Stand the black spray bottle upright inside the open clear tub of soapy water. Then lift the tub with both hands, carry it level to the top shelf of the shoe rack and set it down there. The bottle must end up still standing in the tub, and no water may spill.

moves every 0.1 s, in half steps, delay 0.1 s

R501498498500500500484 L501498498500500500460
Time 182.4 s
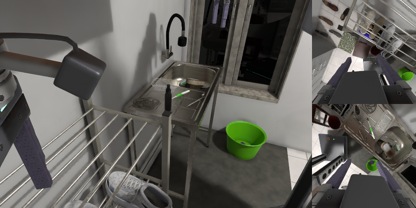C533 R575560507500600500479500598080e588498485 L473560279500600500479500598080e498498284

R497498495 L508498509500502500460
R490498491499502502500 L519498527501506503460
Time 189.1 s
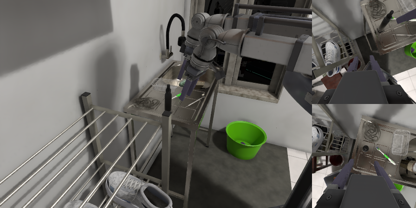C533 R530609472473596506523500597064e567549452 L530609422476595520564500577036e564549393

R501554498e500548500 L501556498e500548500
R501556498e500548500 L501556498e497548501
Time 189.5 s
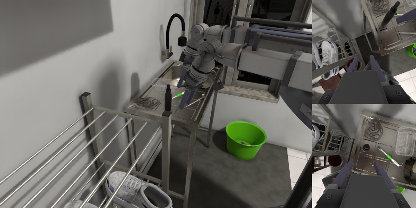C533 R530619472473596506523500597064e567559452 L530619422476595520564500577036e564559393

R501556498e500546500 L501556498e497546501
R501556498e500548500 L501556498e500548500
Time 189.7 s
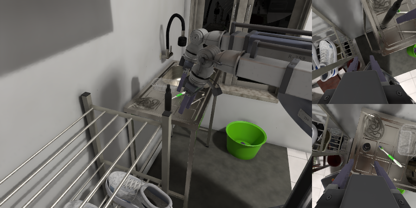C533 R530624471473596506523500597064e567564452 L530624422476595520564500577036e564564393

R501554498e500548500 L501554498e500548500
R501556498e500546500 L501556498e497546501
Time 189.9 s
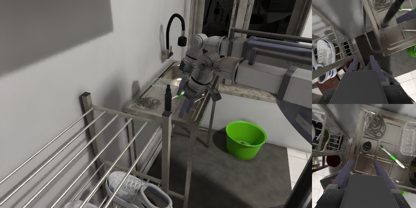C533 R530629471473596506523500597064e567569452 L530629422476595520564500577036e564569393

R501554498e500548500 L501554498e499548502
R501550498e501548498 L501550498e500548500
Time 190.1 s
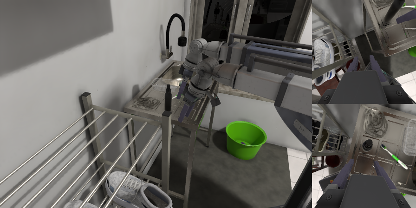C533 R530634471473596506523500597064e567574452 L530634422476595520564500577036e564574393

R501542498e505546497 L501542498e503546497
R501532498e504536499 L501532498e503536497
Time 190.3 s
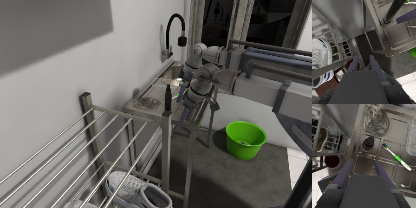C533 R530639471472596506523500597064e568579452 L530639422476595520564500577036e565579393

R499520497e501522498 L501520498e500522500
R499510497e500512500 L501510498e497512501
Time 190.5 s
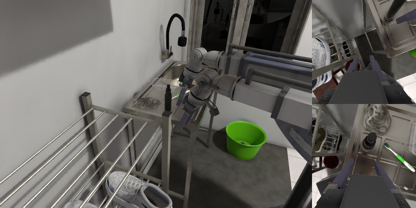C533 R530643471472596507523500597064e568583452 L530643422475595521564500577036e565583393

hold
hold
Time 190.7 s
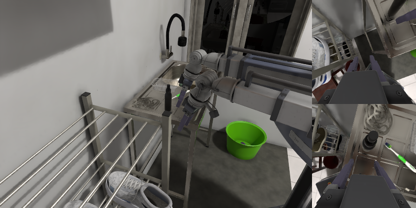C533 R530645471471596506523500597064e568585452 L530644422475594521564500577036e565585393

hold
R482496505
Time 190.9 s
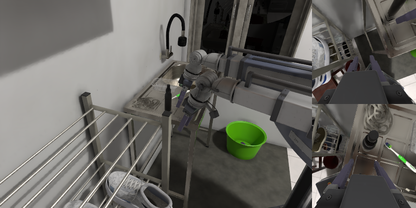C533 R530645471471596506523500597064e568585452 L530644422475594521564500577036e565585393

R462498513
R444498520
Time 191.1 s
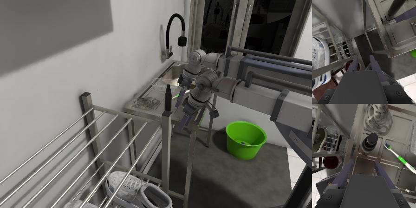C533 R528645472471596507523500597064e567585452 L530644422475594521564500577036e565585393

R437498522 L498498499
R449496518
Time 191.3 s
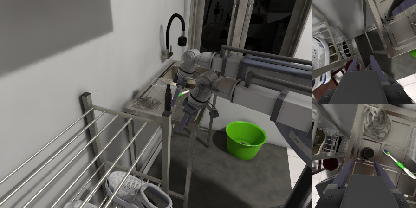C533 R524645474472596506523500597064e562585455 L530644422475595521564500577036e565585393

R465496510
R484496504
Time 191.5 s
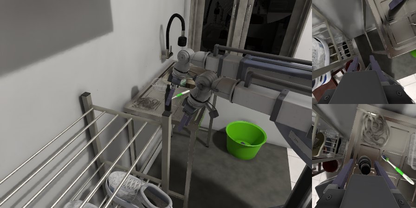C533 R517645476472596506523500597064e556585457 L530644422475595521564500577036e565585393

hold
hold
